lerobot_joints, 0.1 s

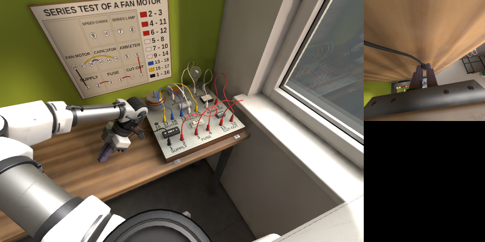R joints -47 109 115 115 -87 -106 13, 641 133 31, -19 72 -67, -97 -25 0, 11. Torso joints 576. Base. Camera 245 -28 566, 63 -24 -74, -35 -94 0
{"j1.pos": -47.1, "j2.pos": 108.7, "j3.pos": 115.3, "j4.pos": 114.5, "j5.pos": -87.2, "j6.pos": -106.4, "j7.pos": 13.2, "grip.pos": 10, "t1.pos": 575.9, "forward.pos": 0.0, "left.pos": 0.0, "turn_left.pos": 0.0}

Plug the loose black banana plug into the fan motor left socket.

{"j1.pos": -52.5, "j2.pos": 110.0, "j3.pos": 105.4, "j4.pos": 115.7, "j5.pos": -92.5, "j6.pos": -101.8, "j7.pos": 16.6, "grip.pos": 0, "t1.pos": 576.4, "forward.pos": 0.0, "left.pos": 0.0, "turn_left.pos": 0.0}
